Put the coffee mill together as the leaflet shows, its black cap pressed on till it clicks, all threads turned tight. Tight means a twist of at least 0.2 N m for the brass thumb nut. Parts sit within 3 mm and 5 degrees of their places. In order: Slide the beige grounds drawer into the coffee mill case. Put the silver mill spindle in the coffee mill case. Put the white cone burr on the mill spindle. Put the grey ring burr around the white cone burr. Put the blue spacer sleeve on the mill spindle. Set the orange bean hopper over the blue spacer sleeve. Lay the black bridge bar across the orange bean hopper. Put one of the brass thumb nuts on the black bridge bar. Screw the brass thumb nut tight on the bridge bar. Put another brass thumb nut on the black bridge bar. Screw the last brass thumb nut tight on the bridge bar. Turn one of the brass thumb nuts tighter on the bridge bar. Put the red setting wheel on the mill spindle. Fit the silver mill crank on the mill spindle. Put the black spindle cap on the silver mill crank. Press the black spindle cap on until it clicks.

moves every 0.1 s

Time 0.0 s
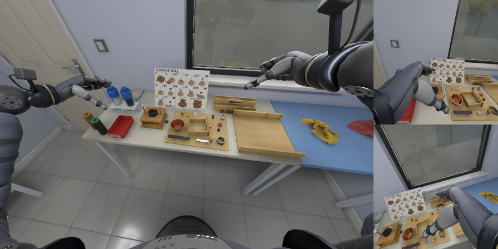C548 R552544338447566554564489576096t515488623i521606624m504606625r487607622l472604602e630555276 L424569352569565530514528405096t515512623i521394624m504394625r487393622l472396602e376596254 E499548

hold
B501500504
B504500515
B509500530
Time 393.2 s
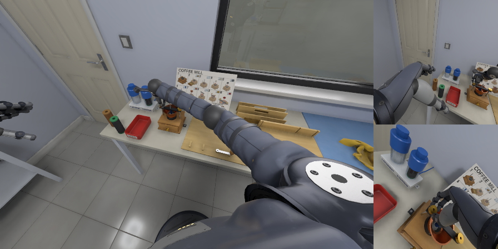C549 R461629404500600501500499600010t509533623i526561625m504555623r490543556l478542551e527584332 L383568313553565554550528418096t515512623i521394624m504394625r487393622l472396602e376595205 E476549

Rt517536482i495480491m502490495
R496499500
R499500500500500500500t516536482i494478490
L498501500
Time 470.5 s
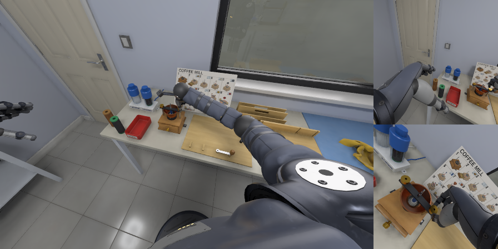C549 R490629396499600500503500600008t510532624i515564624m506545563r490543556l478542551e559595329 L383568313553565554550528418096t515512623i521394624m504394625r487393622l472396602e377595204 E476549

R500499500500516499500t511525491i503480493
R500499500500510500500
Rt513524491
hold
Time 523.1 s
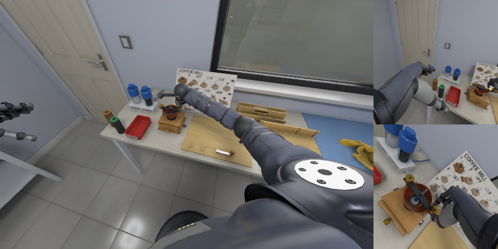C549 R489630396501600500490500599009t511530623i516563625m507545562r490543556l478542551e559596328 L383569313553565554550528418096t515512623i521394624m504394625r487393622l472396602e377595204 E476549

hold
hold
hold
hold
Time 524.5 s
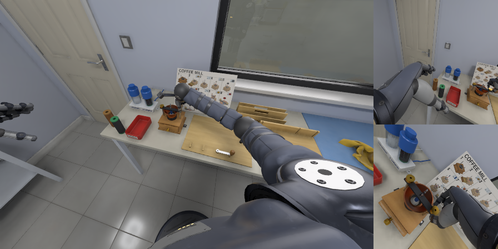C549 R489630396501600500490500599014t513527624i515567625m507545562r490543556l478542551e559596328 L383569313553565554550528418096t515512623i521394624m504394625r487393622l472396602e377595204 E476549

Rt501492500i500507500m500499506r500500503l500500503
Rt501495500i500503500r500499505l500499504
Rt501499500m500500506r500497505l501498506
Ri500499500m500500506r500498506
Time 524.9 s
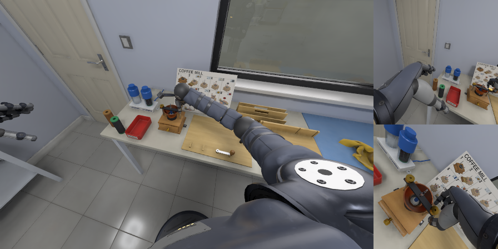C549 R489630396501600500490500599022t514521624i515572625m507544569r490541561l478540556e559596328 L383569313553565554550528418096t515512623i521394624m504394625r487393622l472396602e377595204 E476549

Rm500500505r500500503l500499502
Rm500500504r500500502l500500502
Rr500500502
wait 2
Rl501499501
hold
R501500500
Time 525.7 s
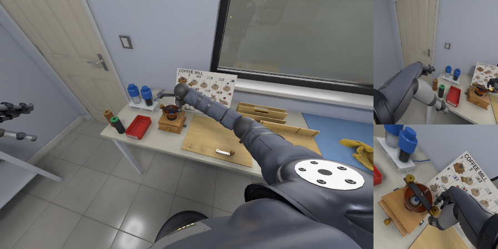C549 R489630396501600500490500599021t515521624i515572625m507544574r490541566l479539560e559596328 L383569313553565554550528418096t515512623i521394624m504394625r487393622l472396602e377595204 E476549

hold
R501500500500501501500
hold
R501500500500500500500
R500499500t501499500i500502500
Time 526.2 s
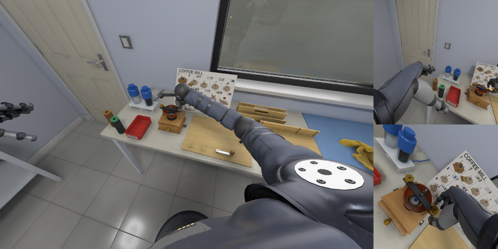C549 R490630396500600500490500600021t515521624i515572625m507544574r490541566l479539560e559596328 L383569313553565554550528418096t515512623i521394624m504394625r487393622l472396602e377595204 E476549

R496483501500499500500
R490464501500497500500t500499500
R479461504500493500500
R468470508500489500500
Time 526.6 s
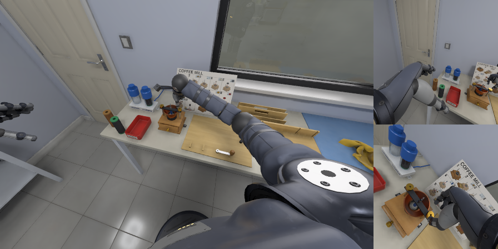C549 R485618397500600500485500599023t515521624i515573625m507544574r490541566l479539560e555591331 L383569313553565554550528418096t515512623i521394624m504394625r487393622l472396602e377595204 E476549

R461484512500488500500
R456498513500487500500
R459514511500487500500
R467527509501488500500
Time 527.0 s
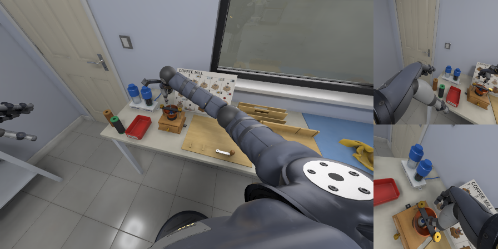C549 R469615401500600500468501595023t515521624i515573625m507544574r490541566l479539560e540585333 L383569313553565554550528418096t515512623i521394624m504394625r487393622l472396602e377595204 E476549

R479529506501492500500
R490524503500496501500
R497518501500498501500
R500514500
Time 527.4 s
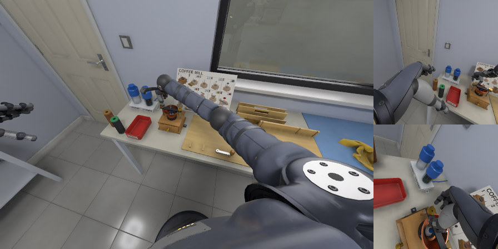C549 R461627403500600500458501591023t515521624i515573625m507544574r490541566l479539560e534587332 L383569313553565554550528418096t515512623i521394624m504394625r487393622l472396602e377595204 E476549

R501509500
R501506500
hold
R500501500
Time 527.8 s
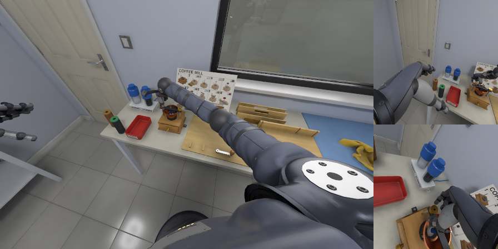C549 R461630404500600500458500591023t515521624i515573625m507544574r490541566l479539560e534588331 L383569313553565554550528418096t515512623i521394624m504394625r487393622l472396602e377595204 E476549

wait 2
Rt500501500i500498500
Rt500504500i500496500l500500499
Rt500501500i500499500l500501500
Rt500504500i500496500
Rt500499500i500501500l500500501
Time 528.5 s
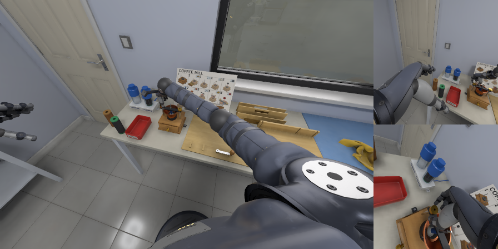C549 R461630404500600500458500591018t515524624i515570625m507544574r490541566l479540560e534588331 L383569313553565554550528418096t515512623i521394624m504394625r487393622l472396602e377595204 E476549

hold
Rl500499500
Rt500501500i500498500
Rt500504500i500495500
hold
Rt500504500i500495500
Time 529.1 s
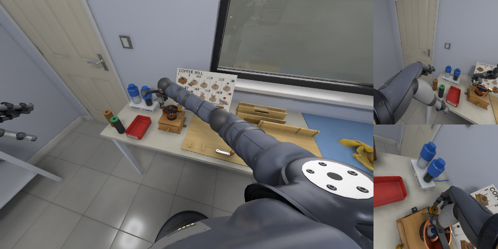C549 R461630404500600500458500591015t515526624i515567625m507544574r490541566l478539560e534588331 L383569313553565554550528418096t515512623i521394624m504394625r487393622l472396602e377595204 E476549

Rt500503500i500495500
Rt500503500i500495500
Rt500503501i499500500
Rt500502500i500495499
Rt501515496i502482494m500500498r500500499l501501498
Rt503527489i506470487m500500497r500500497
Rt504532486i507465483l501500497
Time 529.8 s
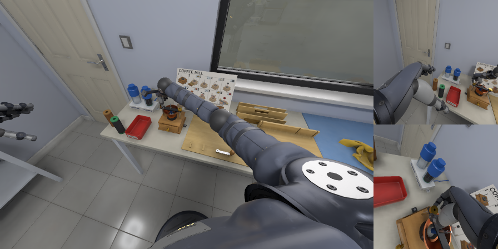C549 R461630404500600500458500591010t514529624i515564625m507544572r490541564l479539558e534588331 L383569313553565554550528418096t515512623i521394624m504394625r487393622l472396602e377595204 E476549

Rm500500497r500500497l501500497
Rt506532486i507466484m500500497r500500497
Rm500500497l501500498
Rm500500497r500500497l500500498
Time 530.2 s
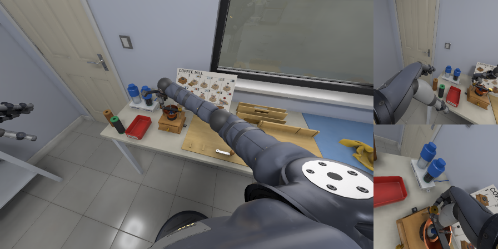C549 R461630404500600500458500591009t514530624i515564625m507544569r490541561l479539555e534588331 L383569313553565554550528418096t515512623i521394624m504394625r487393622l472396602e377595204 E476549

hold
Rt506532486m500500497r500501497l500500498
R501499500500501500500
R500499500500507500500m500500497r500501498l500501498
R500499499500514500500
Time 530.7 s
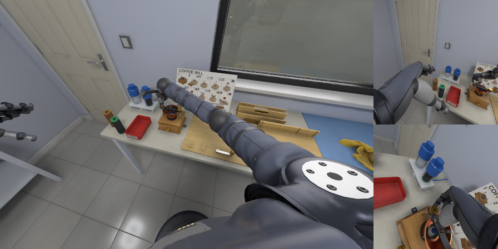C549 R461630404500600500462500592009t513530624i515563625m507544565r490541558l479540553e533588331 L383569313553565554550528418096t515512623i521394624m504394625r487393622l472396602e377595204 E476549

R499499499500518500500
R499499500500519500500t509532486m500501498r499501499l500501499
R500499500500519499500e486494498
R502500500500518499500
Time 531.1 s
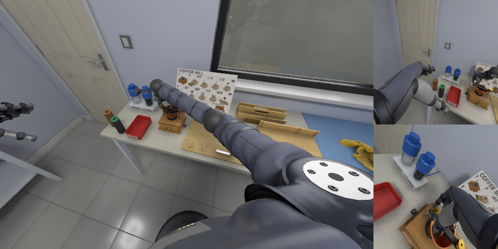C549 R460630403500600500491500600007t515531623i516561625m507545562r490542556l478541551e528587330 L383569313553565554550528418096t515512623i521394624m504394625r487393622l472396602e377595204 E476549

R502499500500513499500
R503499500t506531486i506469485r500501499l500501500
hold
hold
R501499500500500500500
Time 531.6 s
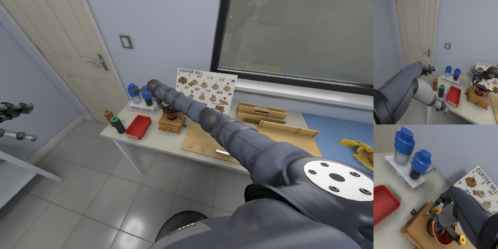C549 R459630403500600500498500600006t513532623i516561625m507545562r490543556l478542551e525586329 L383569313553565554550528418096t515512623i521394624m504394625r487393622l472396602e377595204 E476549

hold
R503499500t509531486i505471486
Rt499517492i505473485
hold
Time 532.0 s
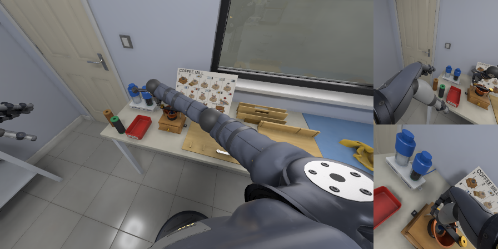C549 R459630403500600500498500600000t521548618i517554623m507545562r490543556l478542551e525586329 L383569313553565554550528418096t515512623i521394624m504394625r487393622l472396602e378595204 E476549

hold
Rt498516492i505471484
Rt498515492i505472485
Rt498510494i504476488m499500501r500500501
Rt496495500i501492496m499499505r500500503l500499501
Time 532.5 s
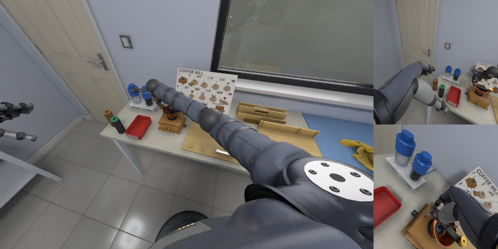C549 R458629403500600500498500600000t521548618i517555624m506545563r490543556l478542551e524585329 L383569313553565554550528418096t515512623i521394624m504394625r487393622l472396602e378595204 E476549

Rt495478504i498512502m499499509r500498507l501498504
Rt495472505i498520503m500499507r500497508l501498505
Rt494471505i498520502r500498506
Rt494477503i499512501m500500502r500499503
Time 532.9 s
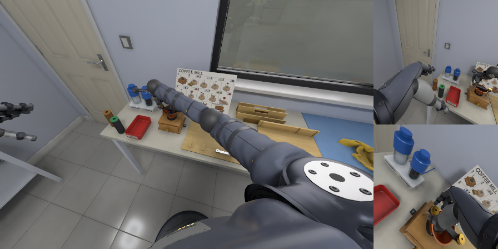C549 R459630404500600500499500600023t516521623i515574626m506544570r490540564l479540556e524586330 L383569313553565554550528418096t515512623i521394624m504394625r487393622l472396602e377595205 E476549

Rt498494501i499503500m500500502r500500502l500500502
R497501500t500502501i500499500m500500502 L498500500
Rm500500502l500500502
Rt500504500m500500502
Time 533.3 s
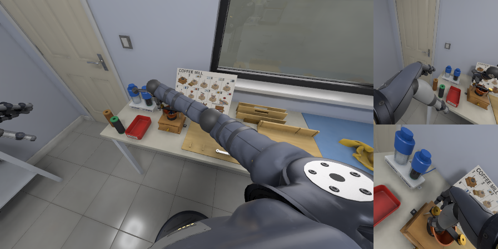C549 R459630403500600500499500600025t515519624i515575626m506544573r490540566l478540558e524586329 L383569313553565554550528418096t515512623i521394624m504394625r487393622l472396602e377595204 E476549

Rt500502500
Rl501500501 L502500500
R501500500t500501500
R501500500l500499501
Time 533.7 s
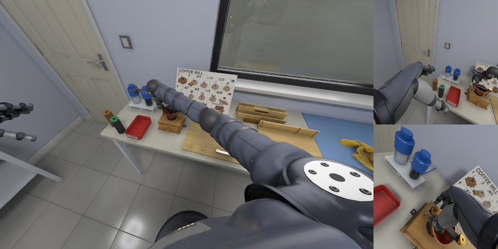C549 R459630403500600500499500600023t515521624i515574626m506544574r490540566l479540559e524586329 L383569313553565554550528418096t515512623i521394624m504394625r487393622l472396602e377595204 E476549

L500500500
R504491500500501500500t500494500i500506500
R509476499501502501500
R520468495502506502500l501500500
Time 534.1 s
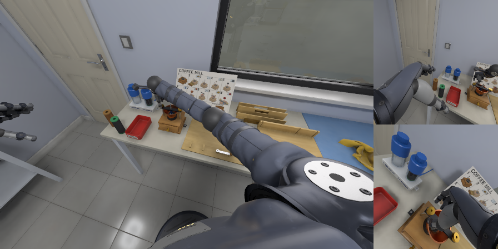C549 R462623403499600501501499600030t515516624i515579626m506544574r490540566l478539560e527586330 L383569313553565554550528418096t515512623i521394624m504394625r487393622l472396602e377595204 E476549

R535472488503511503500t500498500i500501499
R545482485503513504500 L501499500
R549493484503514505500
R549502484504515505500i500499500
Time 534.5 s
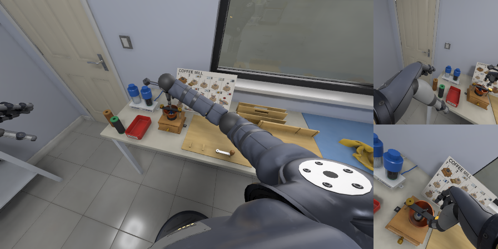C549 R481616397493599508521494598031t515515624i515579625m506544574r490540566l479539560e544592331 L383569313553565554550528418096t515512623i521394624m504394625r487393622l472396602e377595204 E476549

R548508483504516505500e543518490
R548512483504517505500
R550515483504517504500
R550517483504516504500
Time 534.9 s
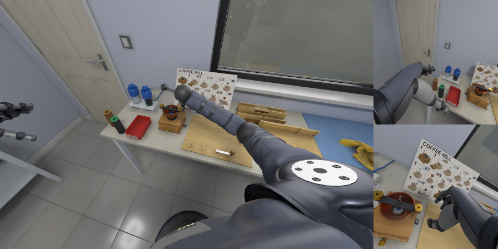C549 R502621390489598517545489589031t515515624i515578626m506544574r490540566l479539560e563600325 L383569313553565554550528418096t515512623i521394624m504394625r487393622l472396602e377595204 E476549

R550517483504515505500
R550517483504516505500
R550516483504516505500e540506476
R550516483504515505500e540502475
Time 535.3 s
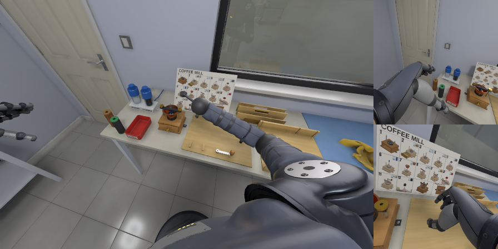C549 R524628383486595527565489575031t515515624i515578626m506544574r490540566l479539560e580605314 L383569313553565554550528418096t515512623i521394624m504394625r487393622l472396602e377595204 E476549

R550516483504515504500e538501474
R549517483504516504500e535500473
R549516483504516505500e534497472
R549516483504516505500e533494472
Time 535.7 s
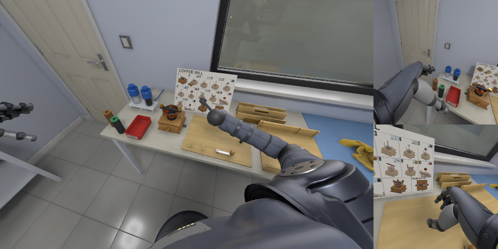C549 R545635376486592536582490557031t515515624i515578626m506544574r490540566l479539560e597605302 L383569313553565554550528418096t515512623i521394624m504394625r487393622l472396602e377595204 E476549

R549516483504516504500e531491472
R549516483505515504500e529488472
R549516483505515505500e528486472
R549516483504516505500e525485474
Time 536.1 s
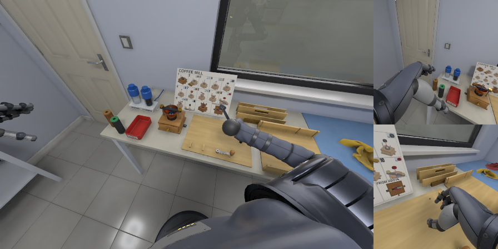C549 R567642369489588546593493535031t515515624i515578626m506544574r490540566l479539560e610600289 L383569313553565554550528418096t515512623i521394624m504394625r487393622l472396602e377595204 E476549

R549516483504516505500e522485475
R548516483504516504500e520485475
R548516484504516504500
R539516489504513504500
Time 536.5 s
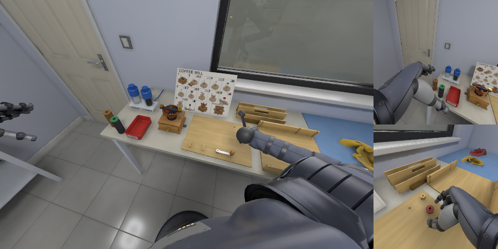C549 R588649362494585553599499512031t515515624i515578626m506544574r490540566l479539560e619593278 L383569313553565554550528418096t515512623i521394624m504394625r487393622l472396602e377595204 E476549

R522516498502507502500
R508513503501503500500
R502508504500501500500
R501504502
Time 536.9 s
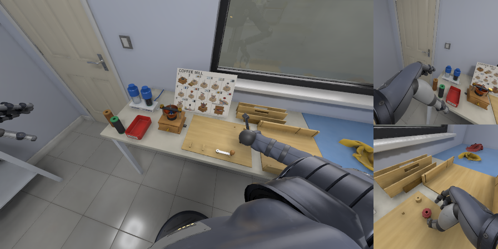C549 R592654363496584555600500508031t515515624i515578626m506544574r490540566l479539560e619595275 L383569313553565554550528418096t515512623i521394624m504394625r487393622l472396602e377595204 E476549

hold
hold
hold
hold
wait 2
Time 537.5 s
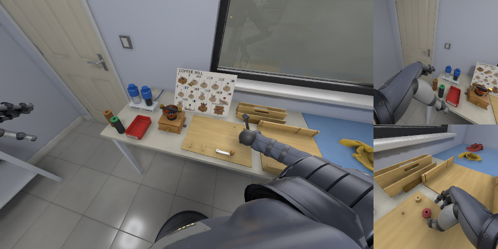C549 R592654363496584554600500508031t515515624i515578626m506544574r490540566l479539560e619595275 L383569313553565554550528418096t515512623i521394624m504394625r487393622l472396602e377595204 E476549

R499507504
R498513508
R499514509e493509506
R499513508t500504500i500496500e494506506
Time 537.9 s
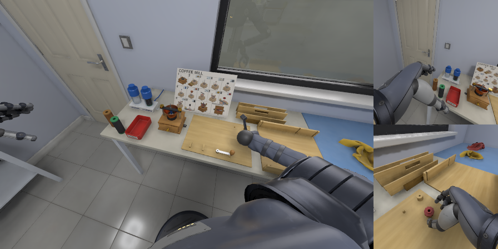C549 R592658366496584554600500508031t515515624i515578626m506544574r490540566l479539560e616598277 L383569313553565554550528418096t515512623i521394624m504394625r487393622l472396602e377595204 E476549

R499511508t500505500i500495499
R499510506t500503500i500497500
R499508504t500505499i500494499
R500505503t500499500i500501500
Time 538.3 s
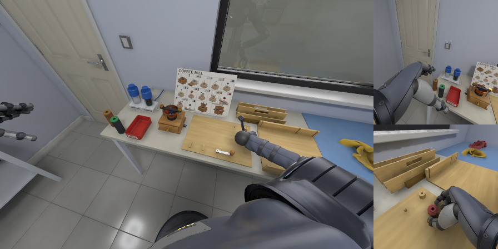C549 R591663368496584554600500508024t515519624i515574625m506544574r490540566l479539560e614601278 L383569313553565554550528418096t515512623i521394624m504394625r487393622l472396602e377595204 E476549

R500502502t500499500i500501500
hold
hold
Rt500503500i500496500
Rt500504500
